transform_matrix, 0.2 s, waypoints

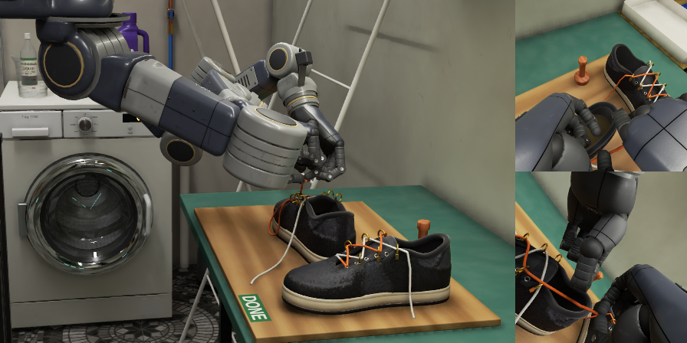R 446 -129 164, 27 -29 -92, 96 8 25, 0, tips 17 39 107, 19 51 108, 7 45 63, -10 43 56, -22 42 51. L 459 -86 163, -47 -49 -73, -88 35 33, 9, tips 18 -30 107, 18 -65 108, 6 -44 74, -10 -41 66, -22 -39 60. Base. Camera 68 -1384 526, 22 94 -25, 98 -22 3
right matrix: 0.002 0.964 0.266 0.446 0.955 0.077 -0.286 -0.129 -0.296 0.254 -0.921 0.164; gripper: 0.000; thumb: 0.017 0.039 0.107; index: 0.019 0.051 0.108; middle: 0.007 0.045 0.063; ring: -0.010 0.043 0.056; little: -0.022 0.042 0.051
left matrix: -0.091 -0.878 -0.470 0.459 -0.801 0.345 -0.489 -0.086 0.592 0.332 -0.735 0.163; gripper: 0.009; thumb: 0.018 -0.030 0.107; index: 0.018 -0.065 0.108; middle: 0.006 -0.044 0.074; ring: -0.010 -0.041 0.066; little: -0.022 -0.039 0.060
base: 0.000 0.000 0.000

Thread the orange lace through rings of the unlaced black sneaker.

right matrix: 0.003 0.964 0.266 0.446 0.955 0.076 -0.286 -0.128 -0.296 0.255 -0.921 0.164; gripper: 0.001; thumb: 0.018 0.047 0.102; index: 0.021 0.043 0.102; ring: -0.011 0.043 0.056; little: -0.021 0.041 0.051
left matrix: -0.091 -0.884 -0.458 0.452 -0.787 0.346 -0.511 -0.093 0.610 0.314 -0.727 0.158; gripper: 0.005; thumb: 0.018 -0.034 0.107; index: 0.019 -0.060 0.108; middle: 0.006 -0.043 0.074; little: -0.022 -0.040 0.059
